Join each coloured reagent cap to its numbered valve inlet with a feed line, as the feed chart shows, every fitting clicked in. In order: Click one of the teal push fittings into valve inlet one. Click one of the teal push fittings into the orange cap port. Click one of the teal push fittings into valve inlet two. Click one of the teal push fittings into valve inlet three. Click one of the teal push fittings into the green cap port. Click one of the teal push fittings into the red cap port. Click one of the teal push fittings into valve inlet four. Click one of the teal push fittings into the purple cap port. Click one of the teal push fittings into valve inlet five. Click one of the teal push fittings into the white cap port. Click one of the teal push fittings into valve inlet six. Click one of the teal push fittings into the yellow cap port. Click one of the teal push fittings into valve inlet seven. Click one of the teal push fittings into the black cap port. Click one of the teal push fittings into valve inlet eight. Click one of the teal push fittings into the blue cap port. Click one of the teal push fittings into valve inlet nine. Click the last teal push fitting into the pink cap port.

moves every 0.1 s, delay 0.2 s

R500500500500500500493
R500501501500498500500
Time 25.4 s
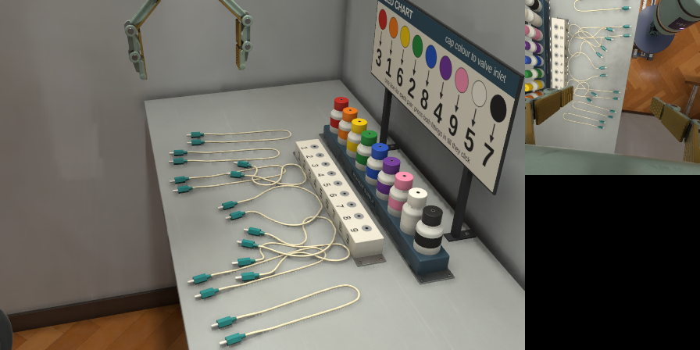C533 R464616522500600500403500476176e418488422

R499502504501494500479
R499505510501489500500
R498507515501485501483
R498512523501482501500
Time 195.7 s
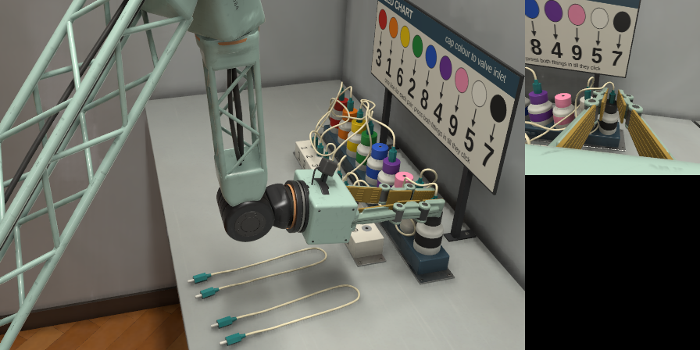C533 R571660474596514524524500403026e477532437

R497497499499500501500
R492493498499500503500
R487487497498500507500
R486484497496501512500
R483482496495501516500
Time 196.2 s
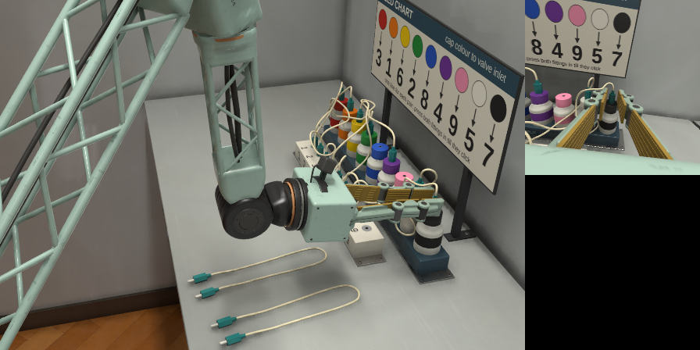C533 R570659473596515524524500403026e475530435

R477483495494501519500
R470486494494500520500
R462489493493500521500
R458493492493499521500
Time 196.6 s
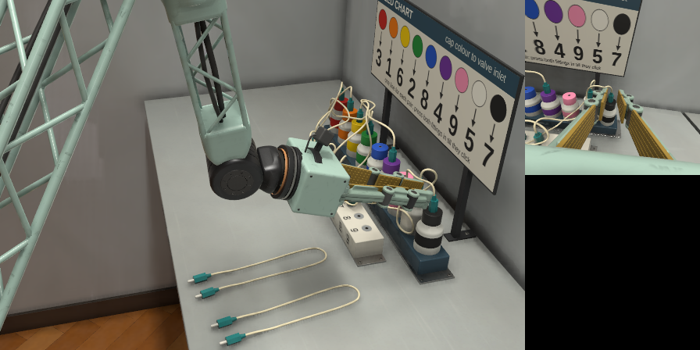C533 R563652471592534521523498403026e462513421

R455496492493499520500
R455500490493499519500
R455503491493498519500
R456504491494498518500
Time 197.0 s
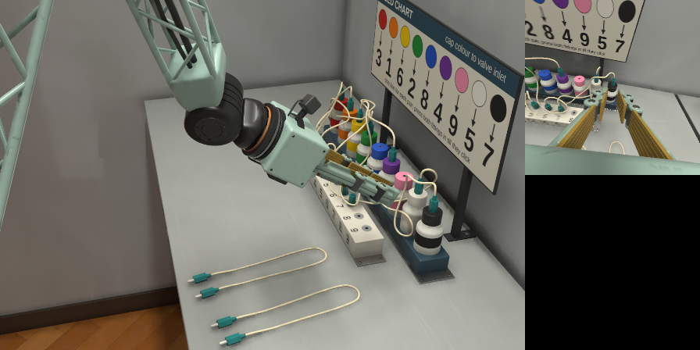C533 R546649468580558517524495403026e446498404

R459506492494498516500
R460509492494498516500
R461509492494499516500
R460510491494498516500
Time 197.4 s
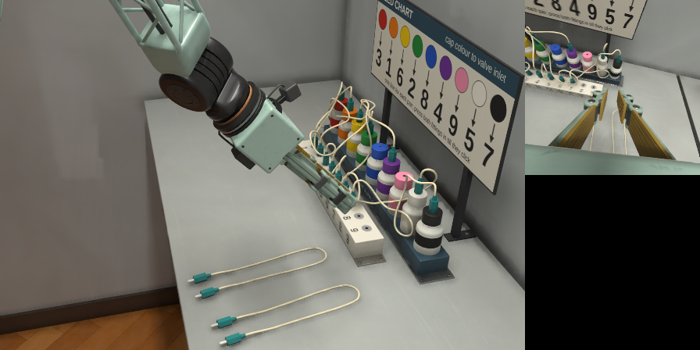C533 R528650465565575514529492404026e437492393

R459512491494498516500
R458514490495498516500
R458515490495498517500
R458517490494497518500
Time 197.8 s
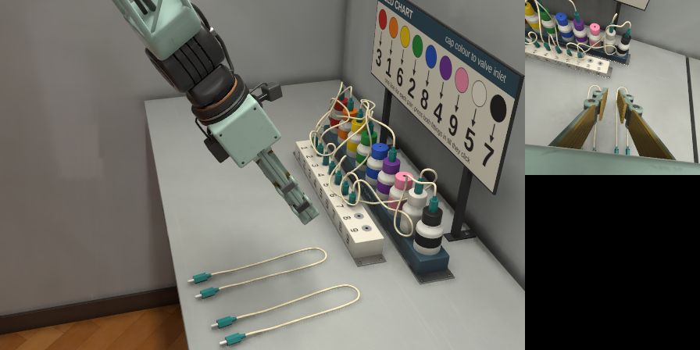C533 R512653462549586509533491406026e432489388

R457518491494497520500
R457521491494497521500
R460522491494497522500
R463524491494497522500
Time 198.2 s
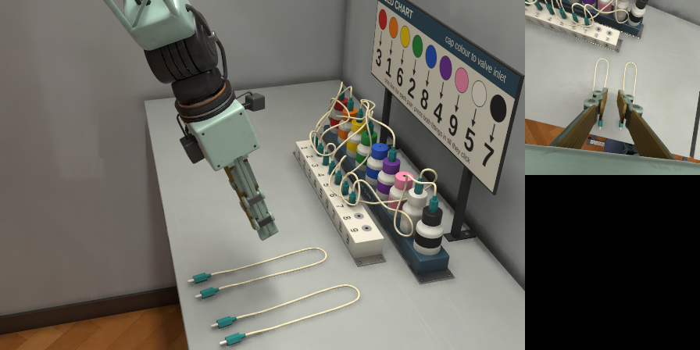C533 R494659458530595505538492408026e431489387

R470523493494497522500
R476523494495497521500
R484522496496498517500
R489520496497499511500
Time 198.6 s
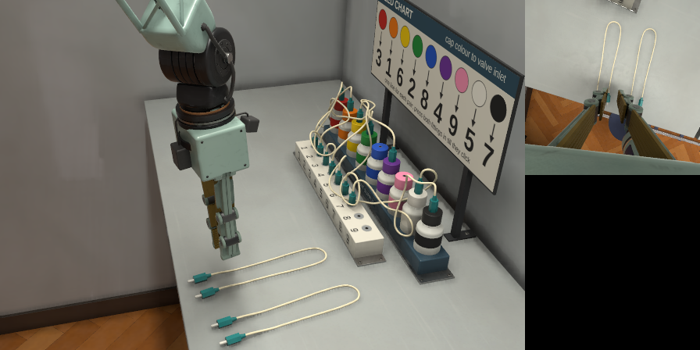C533 R480667455504600498544496410026e437492393

R495513498499500506500
hold
hold
R499500499
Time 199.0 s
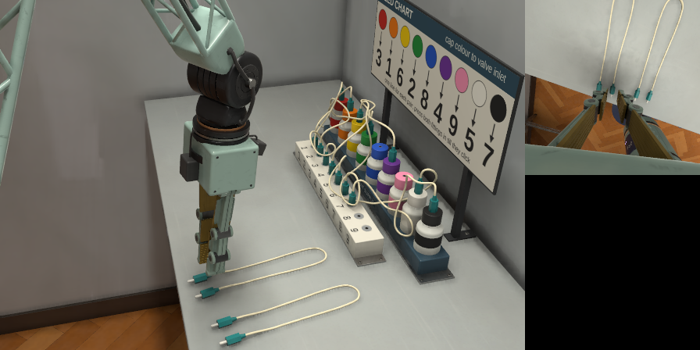C533 R475675454489599494546499411026e445496401

hold
hold
hold
R500511500
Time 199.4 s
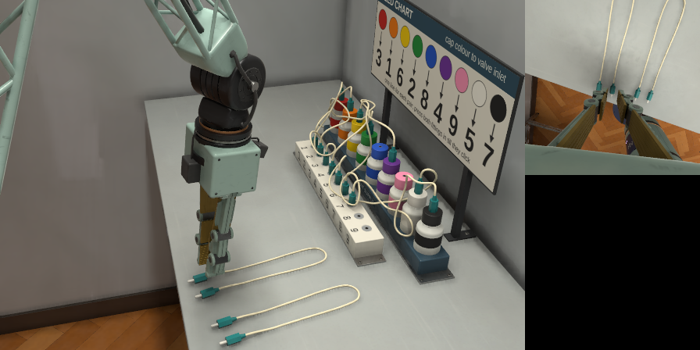C533 R475675454488599494546500411026e445496401

R500523500
R500531500
R500528500
R500523500
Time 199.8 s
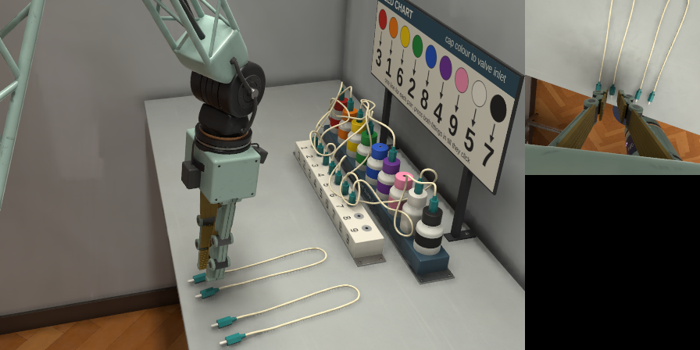C533 R475680454488599494546500411026e447498404

R500517500
R500509499
R500503500
hold
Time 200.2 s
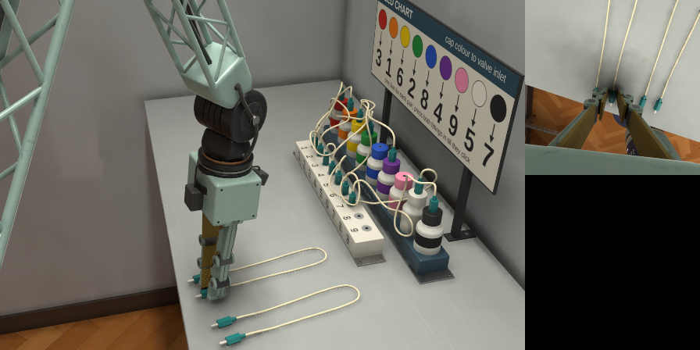C533 R475690454487599493546500411026e452503411

R500501500500500500490
R500501500500500500490
R500501500500500500490
R500500500500500500492
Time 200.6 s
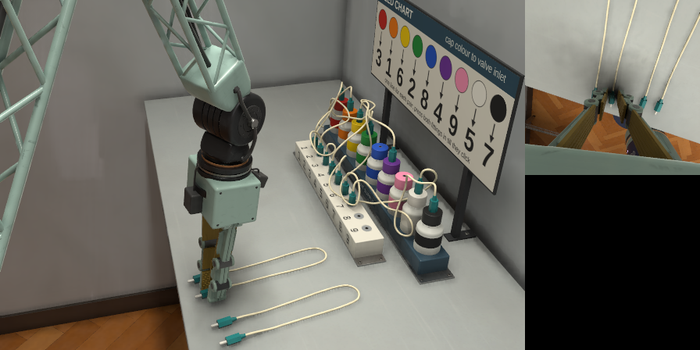C533 R475690454488599494546500411024e452503411

R500500500500500500492
R500500500500500500492
hold
hold
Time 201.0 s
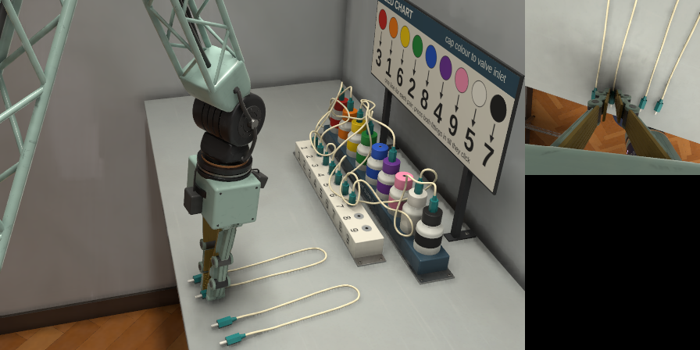C533 R475690454488599494546500411014e452503411

R500490501500500499500
R501480501501501497500
R505475502502501491500
R509478505503502485500
R512480508504502482500
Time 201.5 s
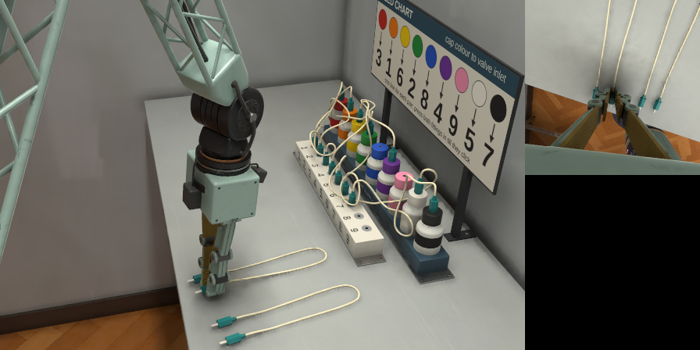C533 R475686454490599494545500411014e450501408

R514482510504503482500
R517484511504503483500
R518486512504503484500
R519487513504502484500
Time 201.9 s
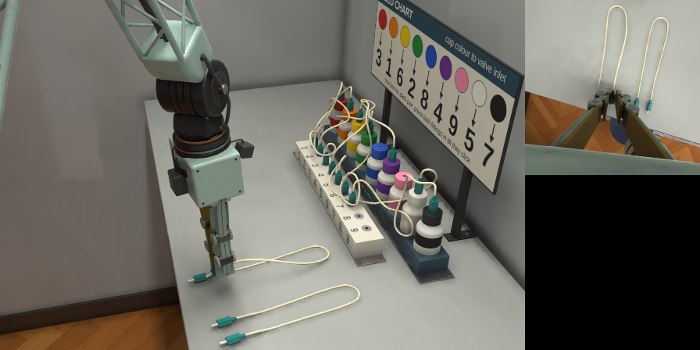C533 R480678457511599500542496409014e439495400

R520487514504502485500
R522487515504502485500
R524488516504503485500
R526488517505503483500
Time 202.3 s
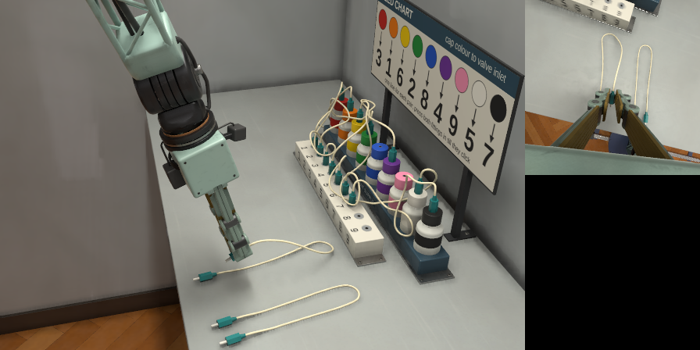C533 R487672461530595505537493408014e433493399

R528488519505503483500
R531488521506502482500
R535489524507503480500
R538490526508503478500
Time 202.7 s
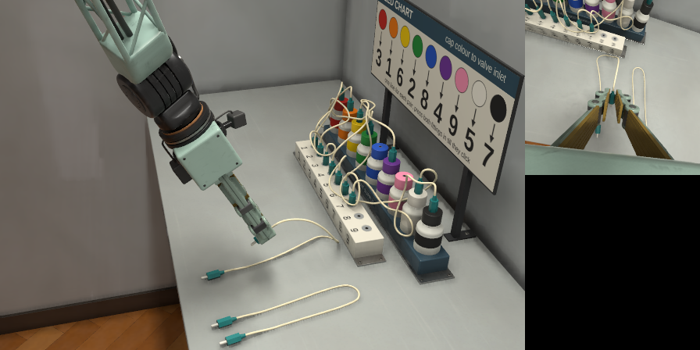C533 R498668468548587509532492406014e432494403

R538491527508502478500
R538493526508501478500
R537496525508501478500
R536498524509500478500
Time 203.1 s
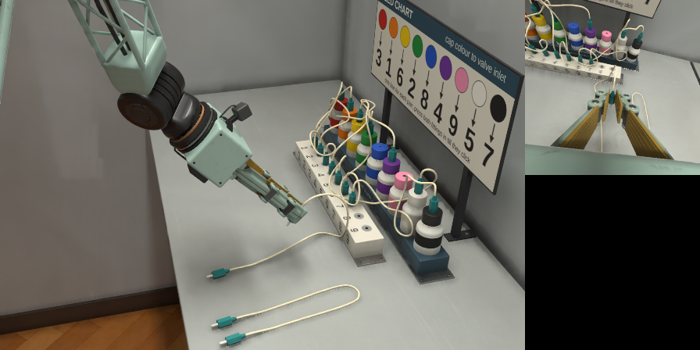C533 R512664478569571513526493404014e433500414

R534501523508500478500
R532504521508500478500
R529507519507499477500
R526511517507499478500
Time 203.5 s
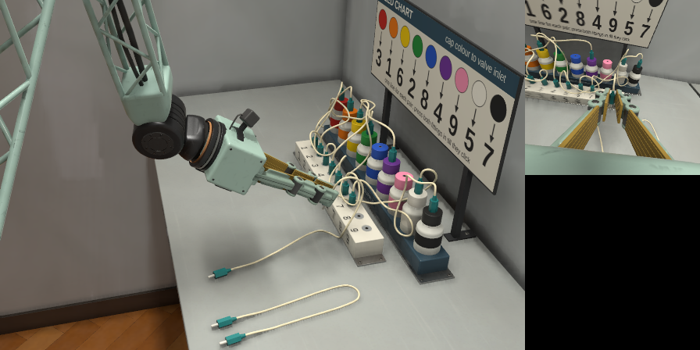C533 R527662487585549519523497403014e440511431

R523514515507499479500
R518519512505499483500
R513522508
R507519504
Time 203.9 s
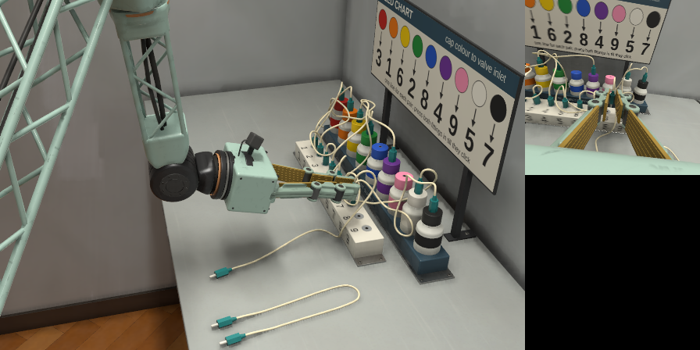C533 R538666494595523522523500403014e449531451

R503510502
hold
hold
hold
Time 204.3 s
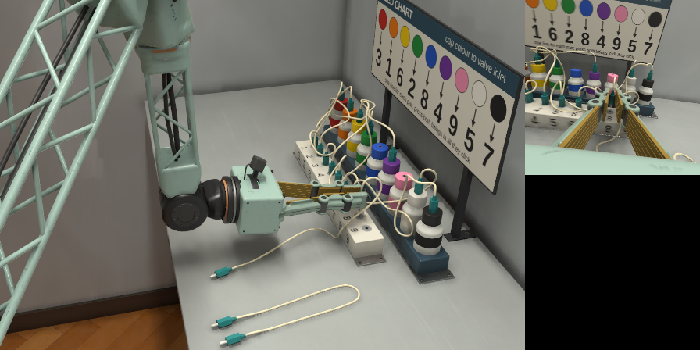C533 R542673497596514524524500403014e454544461

hold
R501506500500500499500
R501512500
R500513500
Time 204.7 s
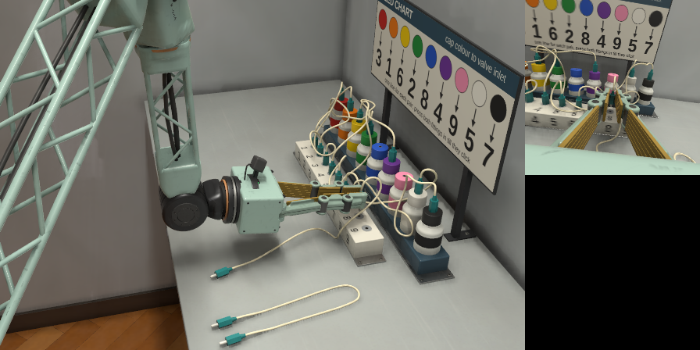C533 R542673497596514524524500403014e454544461

R499510499
R500506500
hold
hold
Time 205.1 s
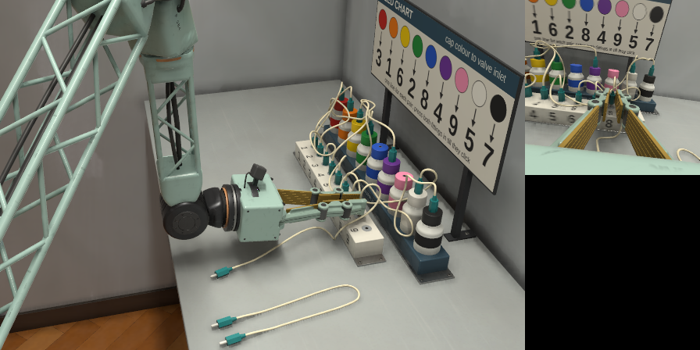C533 R542677497596513524524500403014e455548464

R500505500
R500509500
R501512500
R501513500
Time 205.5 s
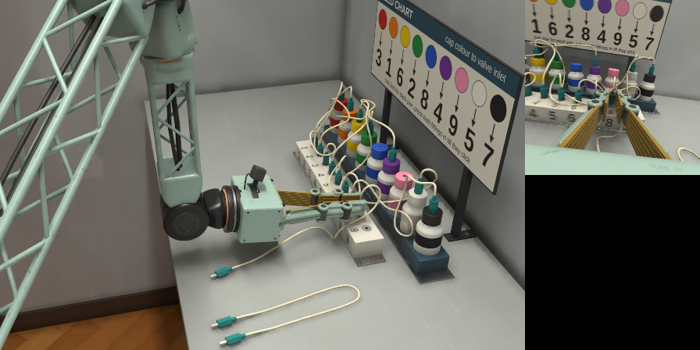C533 R542677497596513524524500403014e455549465

hold
hold
R501503500
R501499500
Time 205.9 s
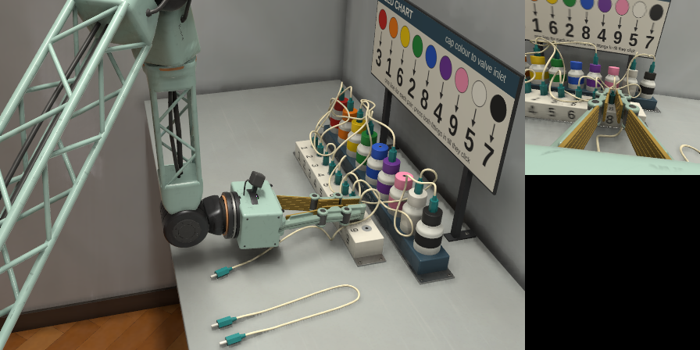C533 R542679497597511524524500403014e456553467

hold
hold
R500500500
R500501500
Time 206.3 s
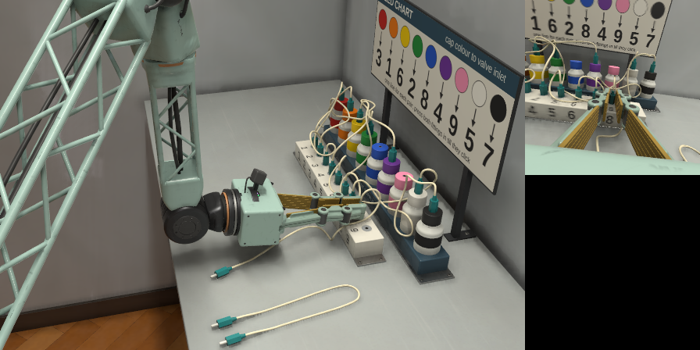C533 R542679497596514524524500403014e456550465

hold
hold
hold
R500501500500500500512
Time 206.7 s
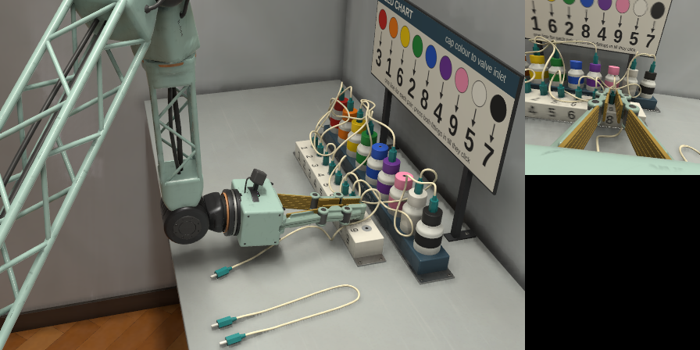C533 R542679497596513524524500403014e456551466

hold
hold
hold
R499499500
R495495498500500502500
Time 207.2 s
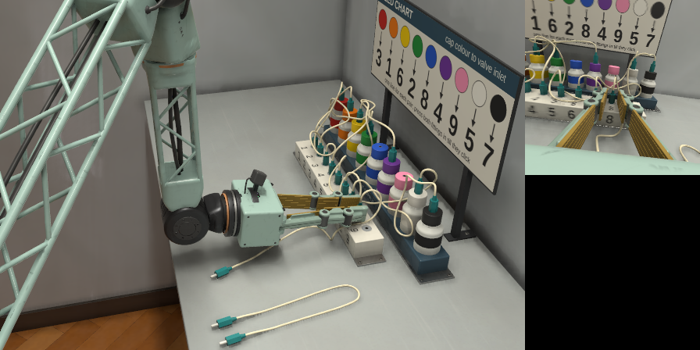C533 R542680497596513524524500403027e456551466

R490490497499500505500
R488485496497500509500
R490482497496500513500
R488480494495500517500
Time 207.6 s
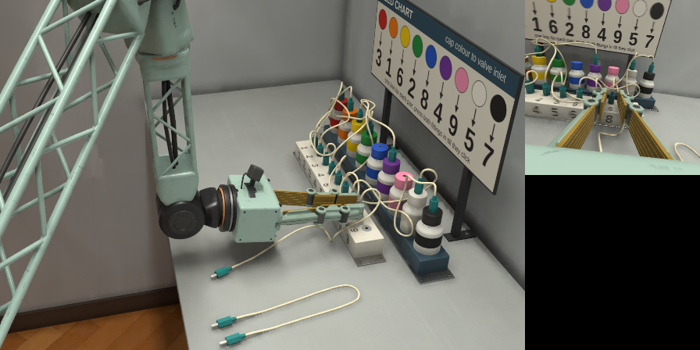C533 R539677496596517524524500403027e454547464

R485481492494500519500
R480482491493500519500
R477484490492500520500
R473485488492499521500
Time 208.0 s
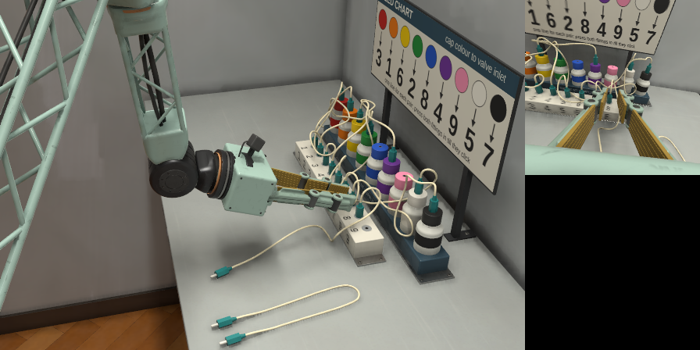C533 R534669493590538522524498403027e447526447

R470486485492498521500
R469490485492498521500
R468492485493498520500
R469495486493497519500
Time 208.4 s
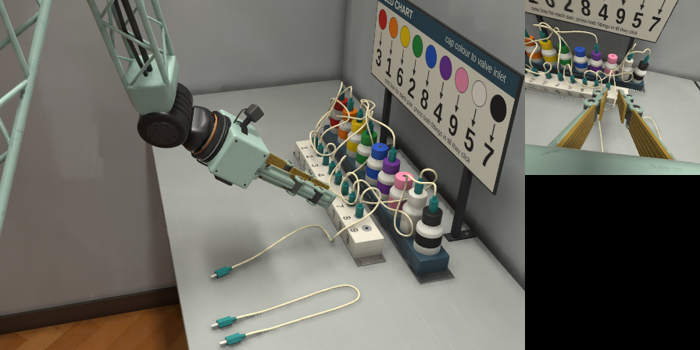C533 R522664488577562517527493404027e439508426

R471497486493497518500
R473498487494497517500
R475501488494498516500
R475502487494498516500
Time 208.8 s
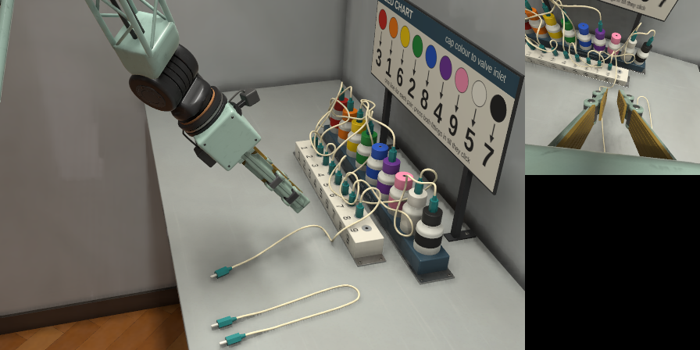C533 R510661482560579514533492406027e434498410

R476504488494497516500
R476504488495497516500
R476506488494497516500
R476507488494497516500
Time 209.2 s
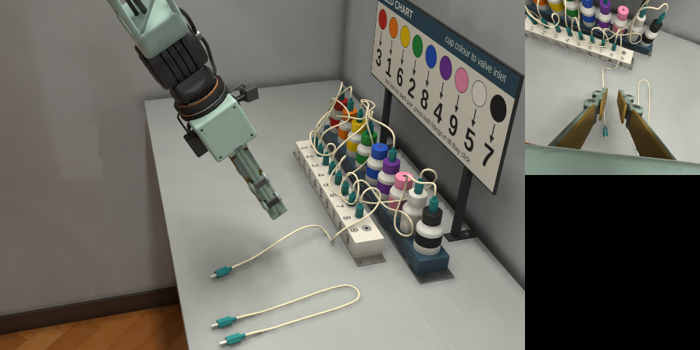C533 R499662477542590509538492408027e433494402

R476509488494497518500
R477511488494497519500
R478514488493496520500
R479516489493496521500
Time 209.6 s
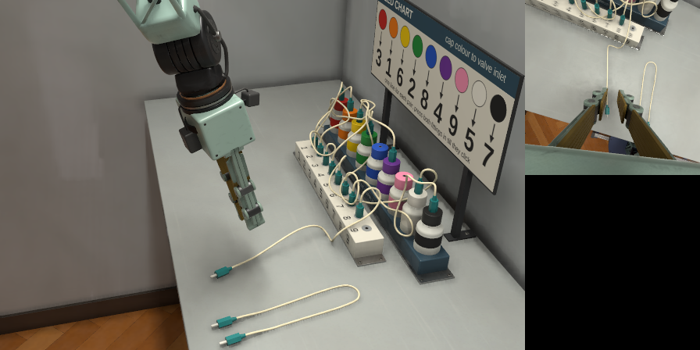C533 R490664472523597504544493410027e434493399

R483517492494497521500
R487518494495498518500
R491518496496498513500
R495516498497499508500
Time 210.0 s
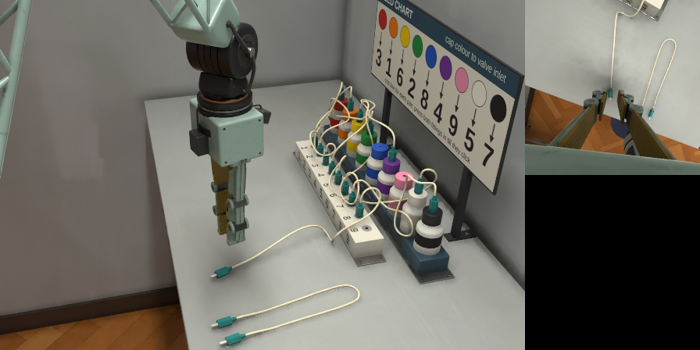C533 R482670469497600496549498413027e442497404

hold
R500502499
hold
hold
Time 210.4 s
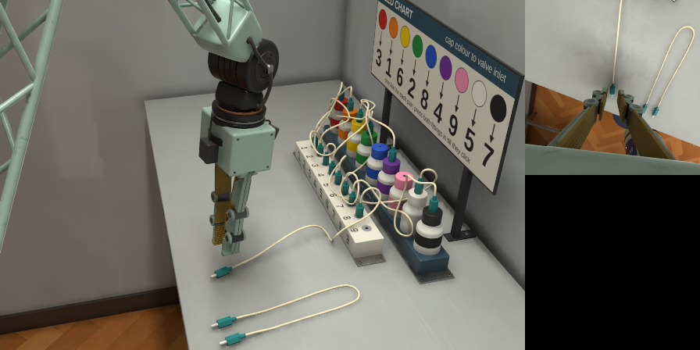C533 R480675468488599493551500414026e449501410

hold
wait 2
R499511500500497500500
R499522500500495500500
R500530501500495500500
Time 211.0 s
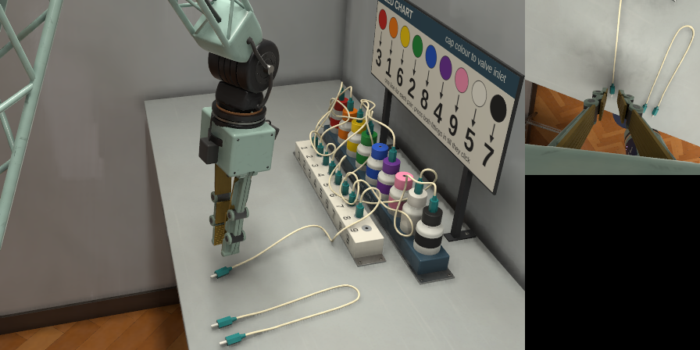C533 R480675468488599493551500414027e449501410

R500528500500497500500
R500524500
R500518500
R500509500
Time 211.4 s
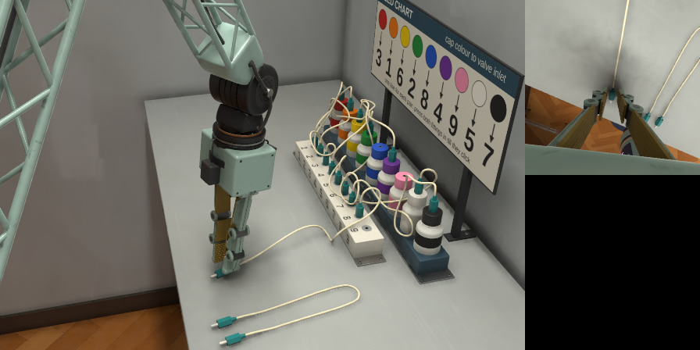C533 R480687468488599491556499417027e453506417

R500503500
hold
R500501499501500500474
hold
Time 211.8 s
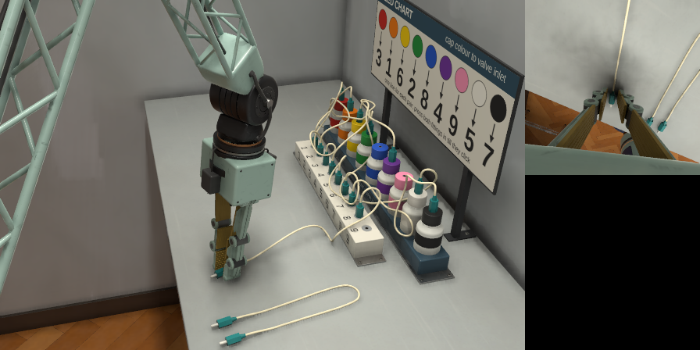C533 R480690468488599492556500417027e455508419

hold
hold
hold
hold
